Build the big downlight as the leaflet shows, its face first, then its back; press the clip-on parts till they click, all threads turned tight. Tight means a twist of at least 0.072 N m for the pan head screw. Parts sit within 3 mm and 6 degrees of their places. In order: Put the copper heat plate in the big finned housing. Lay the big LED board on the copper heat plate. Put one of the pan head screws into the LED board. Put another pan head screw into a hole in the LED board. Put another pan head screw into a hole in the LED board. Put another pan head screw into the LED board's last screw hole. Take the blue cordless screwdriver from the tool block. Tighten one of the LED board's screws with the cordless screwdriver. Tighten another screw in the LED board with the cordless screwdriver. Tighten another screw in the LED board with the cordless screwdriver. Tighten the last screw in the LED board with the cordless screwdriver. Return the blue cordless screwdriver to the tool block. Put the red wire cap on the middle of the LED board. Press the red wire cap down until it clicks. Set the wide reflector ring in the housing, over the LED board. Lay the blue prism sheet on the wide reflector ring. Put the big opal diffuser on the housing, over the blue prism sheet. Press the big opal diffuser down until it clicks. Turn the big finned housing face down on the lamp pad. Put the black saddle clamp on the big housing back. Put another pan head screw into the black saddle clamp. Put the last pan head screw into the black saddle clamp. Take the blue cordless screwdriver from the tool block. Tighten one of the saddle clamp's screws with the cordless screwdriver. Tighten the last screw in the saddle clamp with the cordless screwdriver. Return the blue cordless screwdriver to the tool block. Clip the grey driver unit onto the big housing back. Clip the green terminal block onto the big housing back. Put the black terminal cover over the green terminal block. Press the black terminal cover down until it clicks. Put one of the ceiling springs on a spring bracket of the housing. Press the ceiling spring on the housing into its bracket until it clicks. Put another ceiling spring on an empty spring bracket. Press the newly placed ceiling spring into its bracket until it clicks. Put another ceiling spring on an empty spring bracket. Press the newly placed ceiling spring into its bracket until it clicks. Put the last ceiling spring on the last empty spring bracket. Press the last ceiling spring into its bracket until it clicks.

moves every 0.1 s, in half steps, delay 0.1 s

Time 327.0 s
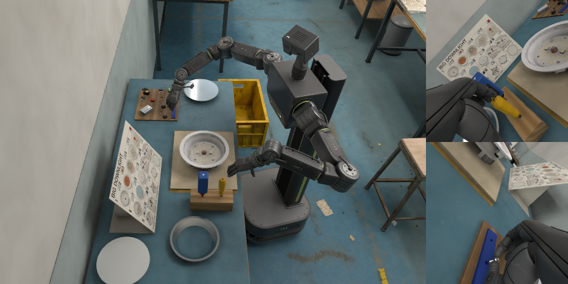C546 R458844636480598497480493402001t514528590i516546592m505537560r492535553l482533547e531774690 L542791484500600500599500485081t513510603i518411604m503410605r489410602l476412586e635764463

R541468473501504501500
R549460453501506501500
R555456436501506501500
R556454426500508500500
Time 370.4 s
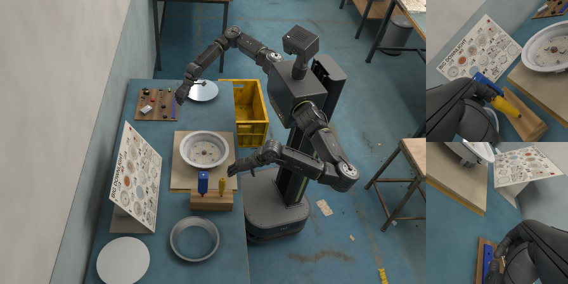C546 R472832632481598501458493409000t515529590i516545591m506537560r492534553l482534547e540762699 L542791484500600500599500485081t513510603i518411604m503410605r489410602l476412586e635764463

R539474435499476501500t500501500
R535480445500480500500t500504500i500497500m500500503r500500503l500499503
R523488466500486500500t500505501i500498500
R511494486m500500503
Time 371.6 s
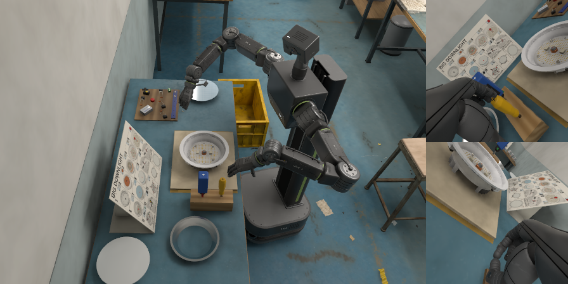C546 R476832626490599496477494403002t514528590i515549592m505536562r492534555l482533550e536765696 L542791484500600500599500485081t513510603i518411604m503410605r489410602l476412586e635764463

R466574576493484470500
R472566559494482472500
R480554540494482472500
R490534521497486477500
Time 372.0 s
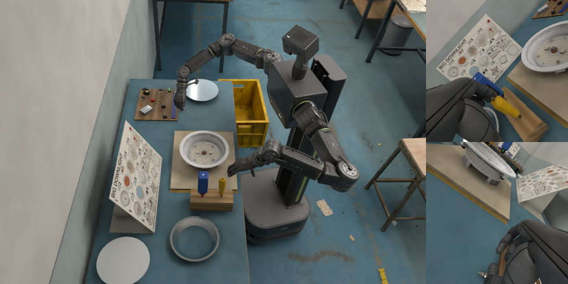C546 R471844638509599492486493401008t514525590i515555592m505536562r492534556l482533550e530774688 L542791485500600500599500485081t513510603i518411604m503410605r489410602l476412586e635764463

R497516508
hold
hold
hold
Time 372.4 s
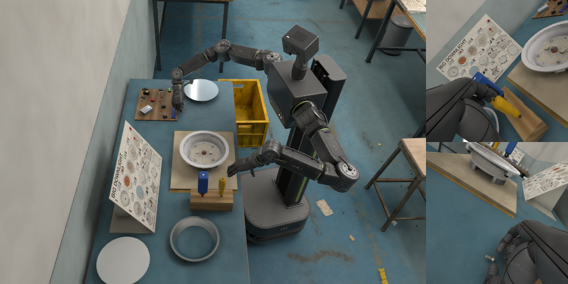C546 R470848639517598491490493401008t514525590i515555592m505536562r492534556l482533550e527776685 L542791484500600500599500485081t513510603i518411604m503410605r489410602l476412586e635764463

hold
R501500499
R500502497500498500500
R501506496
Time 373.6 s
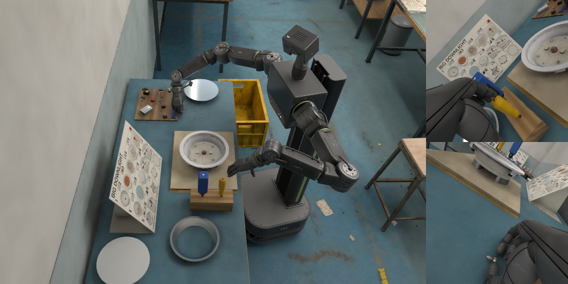C546 R470850638517598492494493400008t514525590i515555592m505536562r492534556l482533550e526778682 L542791484500600500599500484081t513510603i518411604m503410605r489410602l476412586e635764463

R503502500500500500500
R501502501
R501504501
hold
R501498501
hold
Rt500499501
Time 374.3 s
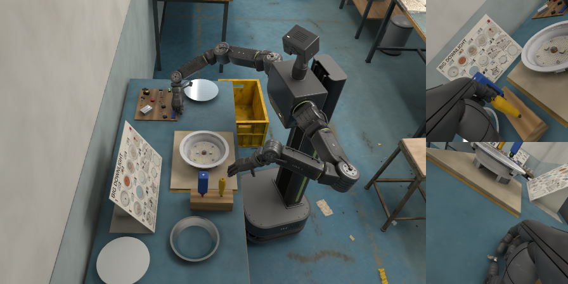C546 R470851638517598492494493400008t514525590i515555592m505536562r492534556l482533550e526778682 L542791484500600500599500484081t513510603i518411604m503410605r489410602l476412586e635764463

hold
Rt500499501
R503500500
hold
Rt500500501
R501498501t500502501i500498500
Rt500505500i500495500
hold
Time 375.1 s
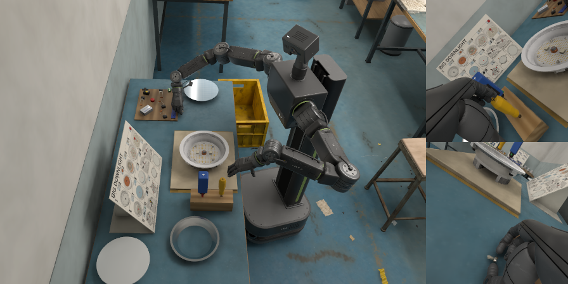C546 R470850638517598492494493400007t514525591i515554592m505536562r492534556l482533550e526778682 L542791484500600500599500485081t513510603i518411604m503410605r489410602l476412586e635764463

Ri500495500
Ri501495500
Ri501495500
Rt500502500
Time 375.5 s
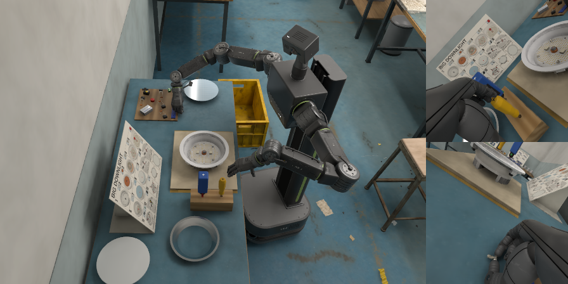C546 R470851638517598492494493400001t514529591i515548592m505536562r492534556l482533550e526778682 L542791484500600500599500484081t513510603i518411604m503410605r489410602l476412586e635764463

Rt500500499i500499499m500500499r500500499l500500499
Rm500500498r500500498l501500498
R503498500
R503496500t501503499i500498499m500500498r500500498
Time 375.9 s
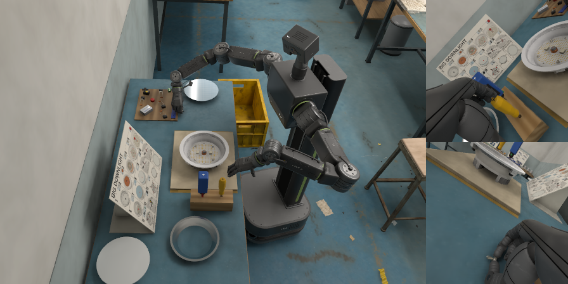C546 R470850638517598492494493400001t514528590i516547592m505536561r492534554l482533549e526778682 L542791484500600500599500485081t513510603i518411604m503410605r489410602l476412586e635764463

R503492500l500501499
R501490501
R500488500
R500488500
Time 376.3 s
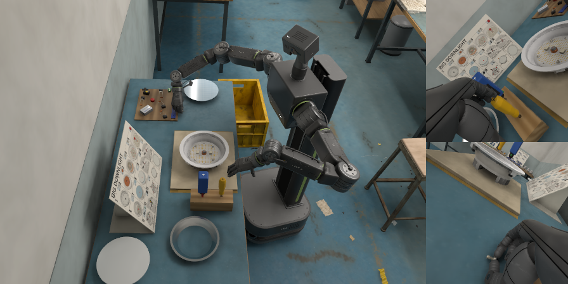C546 R470849638517598492494493400000t515529590i515547592m505536559r492534553l482533548e526777682 L542791484500600500599500484081t513510603i518411604m503410605r489410602l476412586e635764463

hold
hold
hold
hold
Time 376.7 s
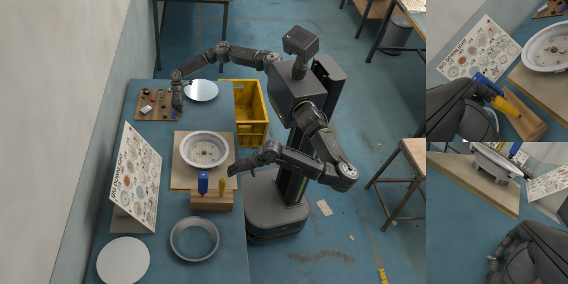C546 R470848638517598492494493400000t515529590i515547592m505536559r492534553l482534548e526777683 L542791484500600500599500485081t513510603i518411604m503410605r489410602l476412586e635764463

hold
R501496499500500503500
R500494497500502506500
R499492496500502508500
R497492494499502513500
R493490493500502517500
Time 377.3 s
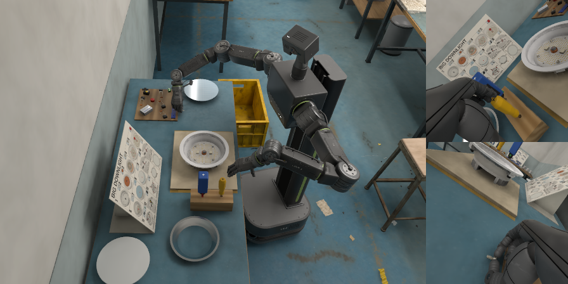C546 R469847637512599492493493400000t515529590i515547592m505536559r492534553l482534548e527776684 L542791484500600500599500484081t513510603i518411604m503410605r489410602l476412586e635764463

R493490493501502518500
R493490490500502520500
R493490490500504520500
R491490492499504521500
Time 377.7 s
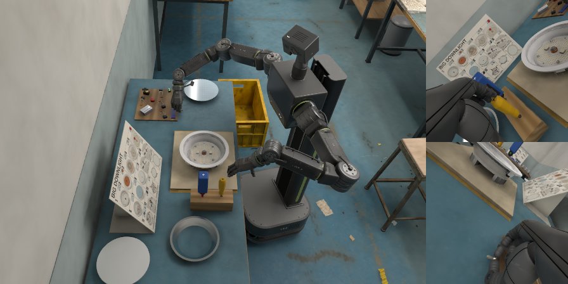C546 R467846635501600493493493401000t515529590i515547592m505536559r492534553l482534548e529775687 L542791484500600500599500485081t513510603i518411604m503410605r489410602l476412586e635764463

R490490490499504521500
R491492492499502521500
R491494489500502520500
R493494490501502521500
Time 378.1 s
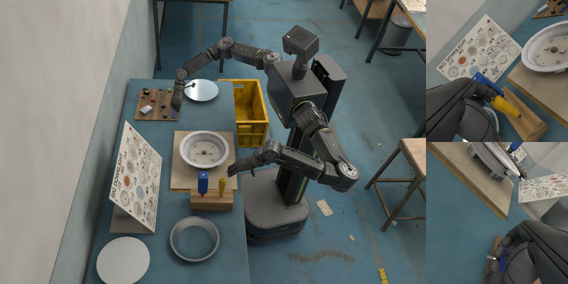C546 R465845634489599492492491401000t515529590i515547592m505536559r492534553l482534548e531774689 L542791484500600500599500484081t513510603i518411604m503410605r489410602l476412586e635764463

R491494492501504521500
R491494492500504523500
R491496489499504521500
R491496489499502521500
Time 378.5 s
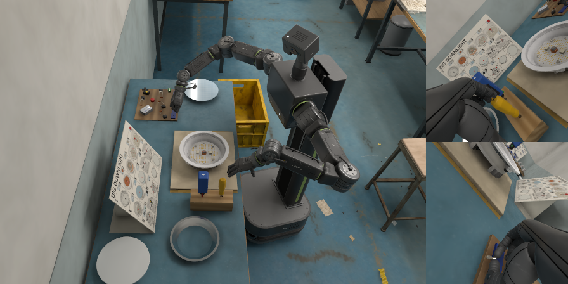C546 R463844632477597493491491401000t515529590i515547592m505536559r492534553l482534548e532774691 L542791484500600500599500484081t513510603i518411604m503410605r489410602l476412586e635764463

R491498492500502520500
R491498492500502520500
R491498492500504520500e503496503
R491498489500504523500e503496503
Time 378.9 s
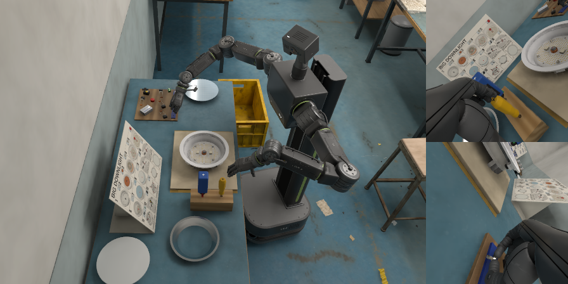C546 R461844630466594494491490401000t515529590i515547592m505536559r492534553l482534548e533774692 L542791484500600500599500484081t513510603i518411604m503410605r489410602l476412586e635764463

R491498489500504523500e501498501
R491500489501502521500
R493500490500502520500
R493500490500502520500
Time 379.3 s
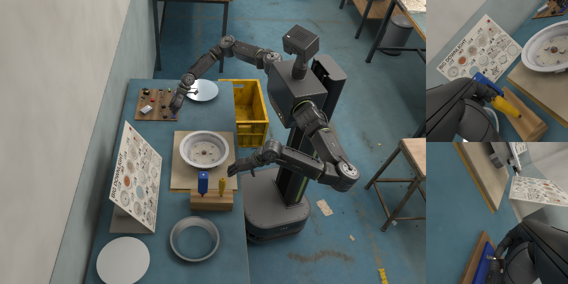C546 R459844628454589495490489401000t515529590i516547592m505536559r492534553l482534548e533774692 L542791484500600500599500484081t513510603i518411604m503410605r489410602l476412586e635764463

R493500490500504520500
R491500492500504520500
R494498492500502517500
R496498493500502514500
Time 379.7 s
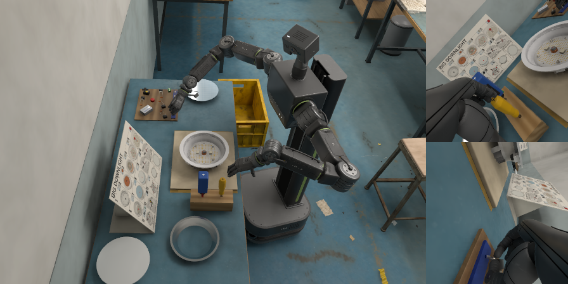C546 R457844627445583496489488401000t515530590i516547592m505536559r492534553l482534548e533774692 L542791484500600500599500485081t513510603i518411604m503410605r489410602l476412586e635764463

R497498494500500511500
hold
R500500500
hold
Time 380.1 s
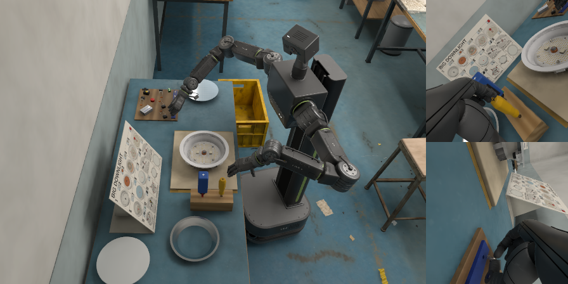C546 R456844626441580496490488401000t515530590i516547592m505536559r492534553l482534548e533774692 L542791484500600500599500485081t513510603i518411604m503410605r489410602l476412586e635764463

hold
hold
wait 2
R503498500500502503500
R503498500500502506500
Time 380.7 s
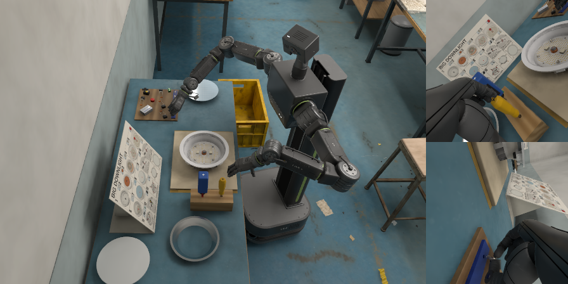C546 R456844626440580496490488401000t515530590i516547592m505536559r492534553l482534548e533774692 L542791484500600500599500485081t513510603i518411604m503410605r489410602l476412586e635764463

R504498499501502510500
R504500499501502513500
R504498499501502516500
R506498500503502517500
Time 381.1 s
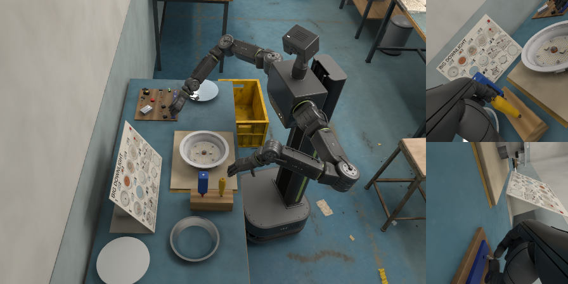C546 R456844626435576498489488401000t515530590i516547592m505536559r492534553l482534548e532771691 L542791484500600500599500485081t513510603i518411604m503410605r489410602l476412586e635764463

R506498500504502518500e487476490
R504500501504502518500
R503500503503502520500
R503500503503502520500
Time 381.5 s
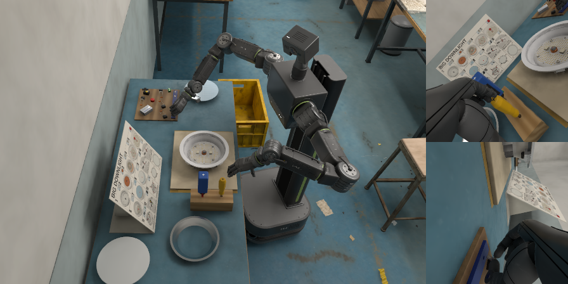C546 R456844626427569500490488401000t515530590i516547592m505536559r492534553l482534548e530768690 L542791484500600500599500484081t513510603i518411604m503410605r489410602l476412586e635765463

R504500501504502521500
R506502500504502521500e501512499
R506500500503504520500
R504500501501504518500
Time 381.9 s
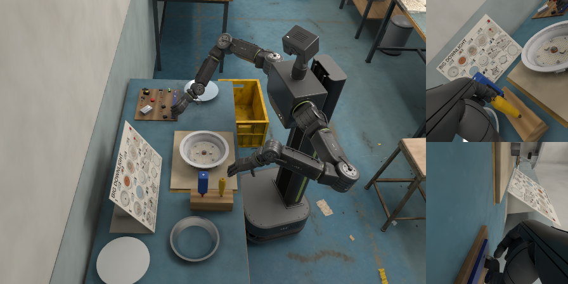C546 R457844626420559502490489401000t515530590i516547592m505536559r492534553l482534548e530769690 L542791484500600500599500485081t513510603i518411604m503410605r489410602l476412586e635764463

R504500501501502516500e504520501
R504502501501500513500
hold
hold
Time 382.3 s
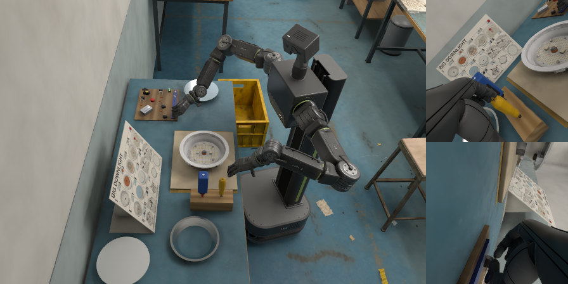C546 R457844626415553503490489401000t515530590i516547592m505536559r492534553l482534548e531771690 L542791484500600500599500484081t513510603i518411604m503410605r489410602l476412586e636763463

hold
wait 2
R501500499e503508503
Re503510503
R503502500
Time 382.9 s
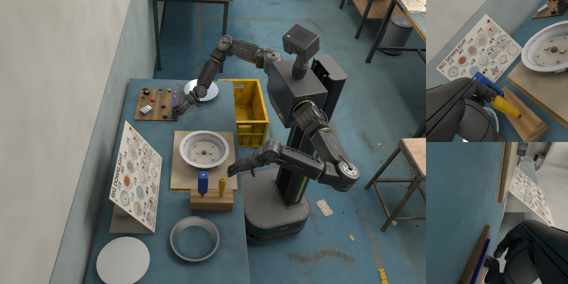C546 R457844626415553503490489401000t515530590i516547592m505536559r492534553l482534548e532772691 L542791484500600500599500484081t513510603i518411604m503410605r489410602l476412586e635764463

R503504500
hold
R503506500t499501499i500498499
R503506500
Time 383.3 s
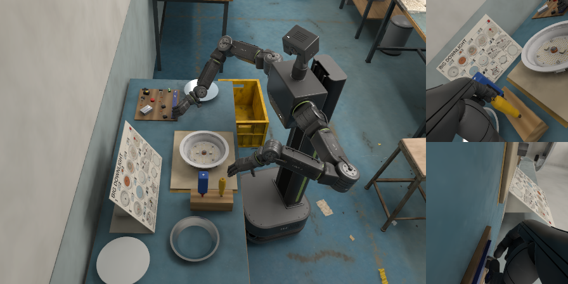C546 R457844626415553503490489401000t515530590i516547592m505536559r492534553l482534548e532773691 L542791484500600500599500485081t513510603i518411604m503410605r489410602l476412586e635764463

hold
hold
Rt501501500r499500499
Ri500499500
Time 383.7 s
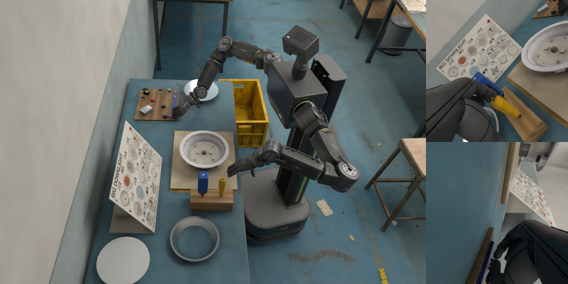C546 R457845626415553503490489401000t514530589i516545591m506536559r492534553l482534548e532773691 L542791484500600500599500484081t513510603i518411604m503410605r489410602l476412586e635764463

Rt500504501i500497500m500500503r500500503l500499502
Rt500504501i500497501
Rt500504501
Rt500504500i500499500l500500501
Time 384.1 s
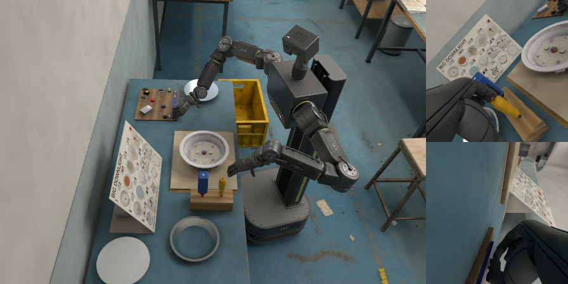C546 R457845626415553503490489401000t514533591i516543592m506536562r492534556l482533550e532773691 L542791484500600500599500485081t513510603i518411604m503410605r489410602l476412586e635764463

R501496501t501502499i501498498m500501500r500500499l500501500
R501492501m500500499l500500499
R503486500t501498499i500501499
R503484500500500497500t500493500i499508500m499500500l501500500
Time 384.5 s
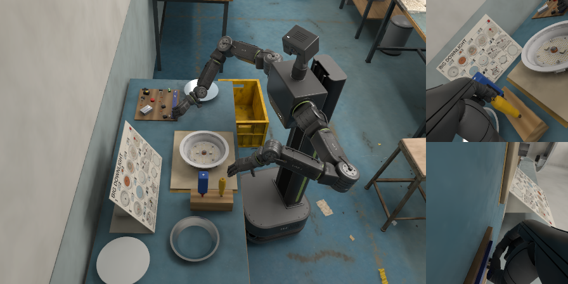C546 R457844626415553503490489401000t515533591i516543591m506536561r492534555l482533549e532773691 L542791484500600500599500484081t513510603i518411604m503410605r489410602l476412586e635764463

R501482501500498489500t500491500i499511500m500500501r500500501l500500501
R499482501499498479500i499509500
R499484501497498466500i499505500m500500501
R500488500496498459500
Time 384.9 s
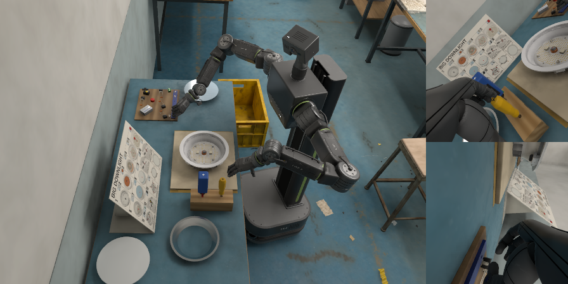C546 R457842626421561502490490401007t515525590i515554591m505536562r492534556l482533550e532770692 L542791484500600500599500485081t513510603i518411604m503410605r489410602l476412586e635764463

R500490500497496455500
R500490500497496452500
R500490500497494452500
R500492500497496452500e484490482 Le499498499
